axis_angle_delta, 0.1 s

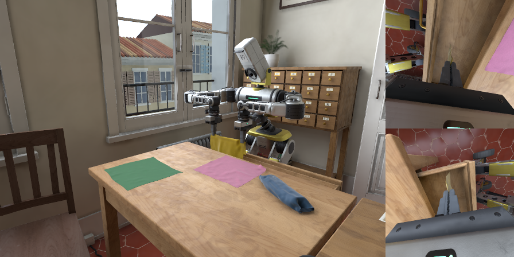R 307 -157 803, 0 0 -100, -100 0 0, 2. L 307 71 804, 0 0 -100, 100 1 0, 2. Base. Camera 1414 860 1210, -65 -72 -24, -74 67 -1

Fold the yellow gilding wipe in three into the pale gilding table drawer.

right position: 0.0 0.0 -0.5; rotation: -0.99 0.07 0.09 0.1; gripper: 0.3
left position: 0.0 0.0 -0.5; gripper: 0.0
base: 0.0 0.0 0.0
